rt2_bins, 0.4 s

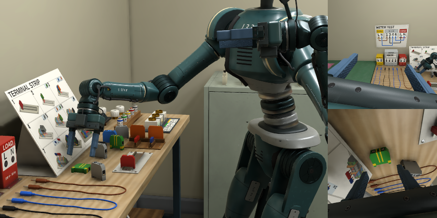R 624 -67 61, 26 39 -88, -83 55 0, 66. L 371 465 458, 91 -41 -7, -41 -87 -26, 110. Base. Camera 841 1571 602, -28 -93 -24, -96 29 -2

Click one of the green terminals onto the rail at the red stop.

0 127 127 101 128 128 128 101 128 128 128 128 128 128 0 128 128 128
